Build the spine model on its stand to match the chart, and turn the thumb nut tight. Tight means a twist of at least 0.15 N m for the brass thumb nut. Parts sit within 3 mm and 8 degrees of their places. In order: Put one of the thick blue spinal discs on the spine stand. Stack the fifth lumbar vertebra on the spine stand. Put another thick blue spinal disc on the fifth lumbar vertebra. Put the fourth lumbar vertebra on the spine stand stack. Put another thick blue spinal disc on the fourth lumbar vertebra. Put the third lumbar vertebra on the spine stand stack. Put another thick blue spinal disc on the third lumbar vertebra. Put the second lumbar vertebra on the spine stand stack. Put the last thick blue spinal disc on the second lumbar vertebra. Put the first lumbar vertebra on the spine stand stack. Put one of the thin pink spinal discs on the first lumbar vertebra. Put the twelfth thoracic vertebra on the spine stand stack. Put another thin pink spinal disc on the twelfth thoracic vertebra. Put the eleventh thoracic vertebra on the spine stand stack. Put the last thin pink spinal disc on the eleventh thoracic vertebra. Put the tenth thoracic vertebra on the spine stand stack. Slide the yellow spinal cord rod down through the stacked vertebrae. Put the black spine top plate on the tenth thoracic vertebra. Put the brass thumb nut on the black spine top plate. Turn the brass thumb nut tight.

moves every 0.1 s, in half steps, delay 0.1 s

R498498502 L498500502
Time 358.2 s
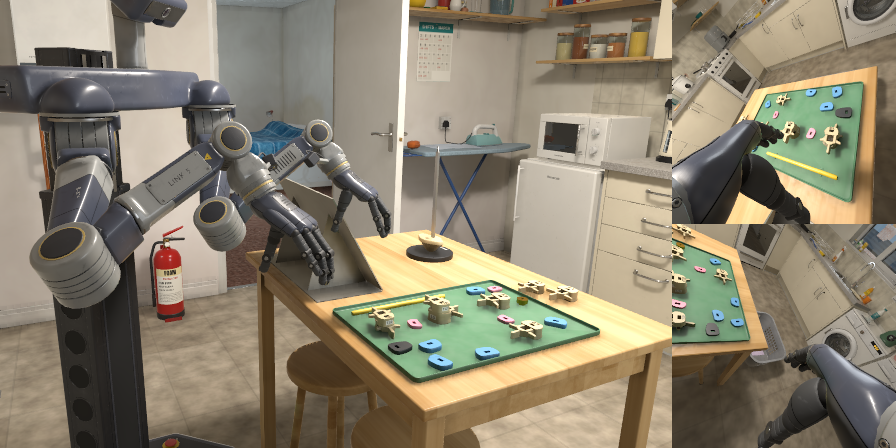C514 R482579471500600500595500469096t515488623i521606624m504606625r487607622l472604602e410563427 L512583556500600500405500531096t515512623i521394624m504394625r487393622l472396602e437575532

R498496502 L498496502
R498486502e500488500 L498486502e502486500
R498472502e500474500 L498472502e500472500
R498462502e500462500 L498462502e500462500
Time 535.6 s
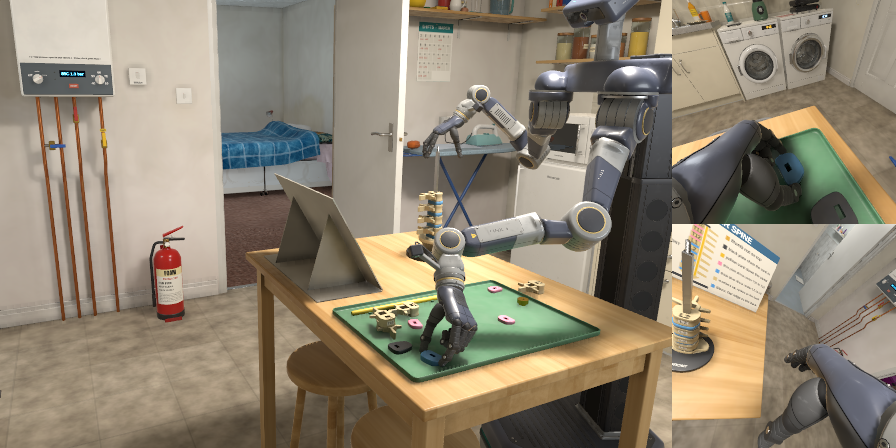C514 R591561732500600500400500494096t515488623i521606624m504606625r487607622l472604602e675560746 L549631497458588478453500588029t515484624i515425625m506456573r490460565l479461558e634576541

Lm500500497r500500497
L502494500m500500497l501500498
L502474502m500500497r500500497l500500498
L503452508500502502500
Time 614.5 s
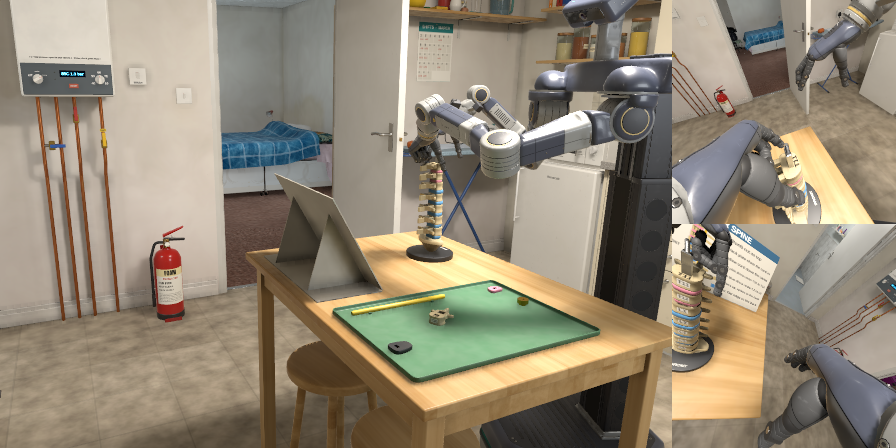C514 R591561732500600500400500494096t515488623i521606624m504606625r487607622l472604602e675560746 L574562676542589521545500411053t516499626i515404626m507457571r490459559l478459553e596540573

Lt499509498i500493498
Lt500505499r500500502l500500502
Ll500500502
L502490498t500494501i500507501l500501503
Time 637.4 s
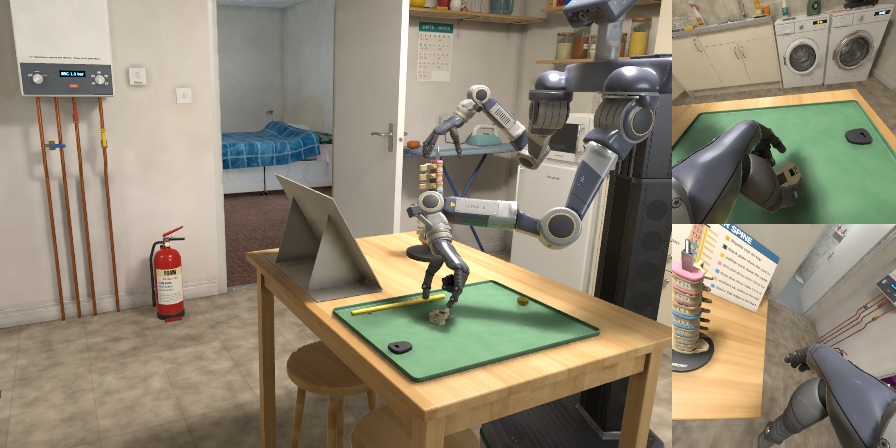C514 R591561732500600500400500494096t515488623i521606624m504606625r487607622l472604602e675560746 L558620544467588467429500570032t515486624i515421625m507457574r490460566l478460559e630582561

L504534497
L504540497500502502500
L504536497
L504526497500502500500
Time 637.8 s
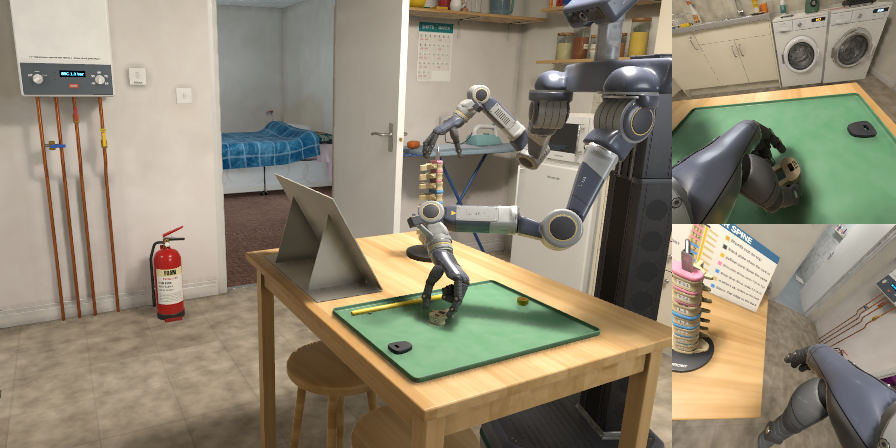C514 R591561732500600500400500494096t515488623i521606624m504606625r487607622l472604602e675560746 L558627543466588467430499571032t515486624i515421625m507457574r490460566l478460559e631584562

L502516500
hold
hold
hold
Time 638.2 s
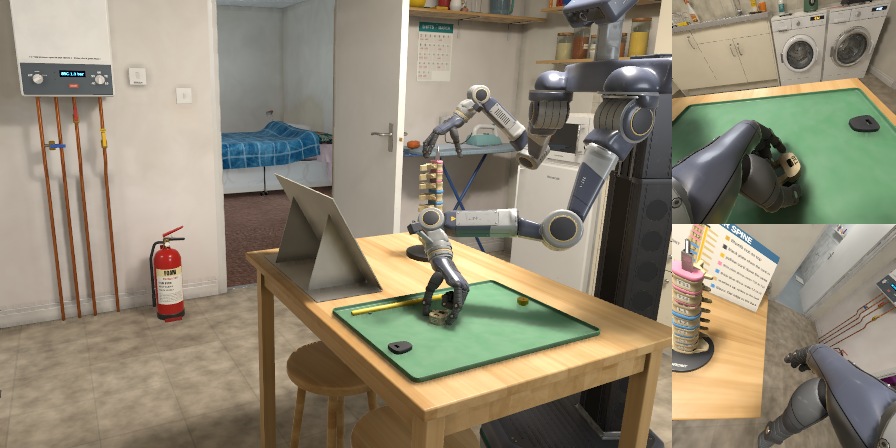C514 R591561732500600500400500494096t515488623i521606624m504606625r487607622l472604602e675560746 L558630543466588467431500572032t515486624i515421625m507457574r490460566l478460559e632584563

L502492498
L502482498
L502466498
L502456500
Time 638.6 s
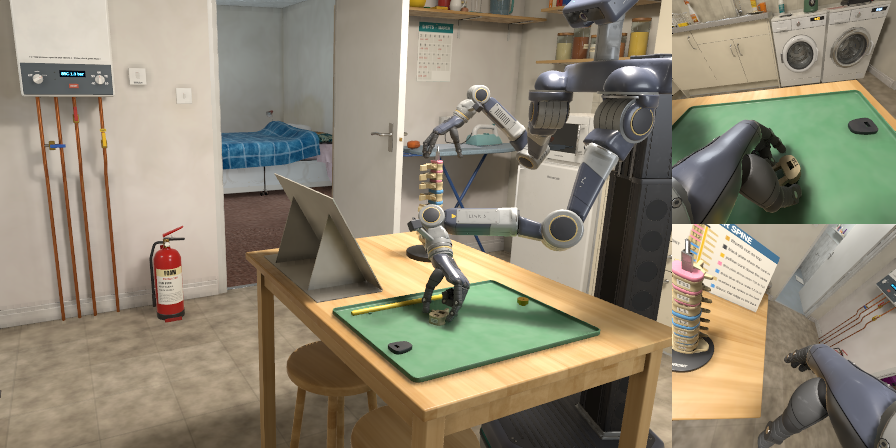C514 R591561732500600500400500494096t515488623i521606624m504606625r487607622l472604602e675560746 L558627543466588468431500572032t515486624i515421625m507457574r490460566l478460559e632584563

L502458500
L502466498e492492489
L502480498
hold
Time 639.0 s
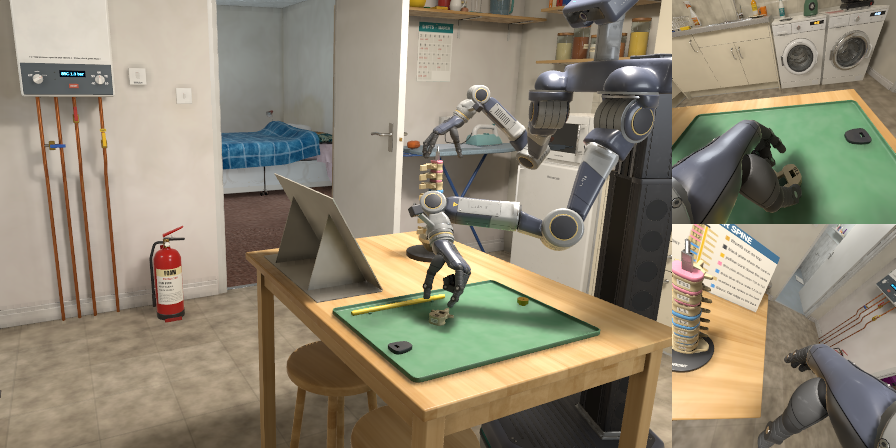C514 R591561732500600500400500494096t515488623i521606624m504606625r487607622l472604602e675560746 L558619543466588467431499572032t515486624i515421625m507457574r490460566l478460559e631583561

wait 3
L502500500500498500500
hold
L502500498500498500500
hold
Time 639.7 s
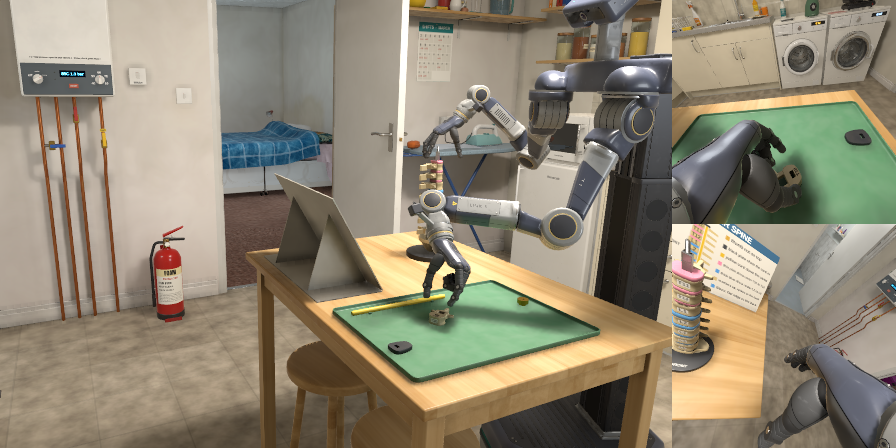C514 R591561732500600500400500494096t515488623i521606624m504606625r487607622l472604602e675560746 L558619543466588467430500571032t515486624i515421625m507457574r490460566l478460559e630583561

hold
L502518500
L502538500
L502544500
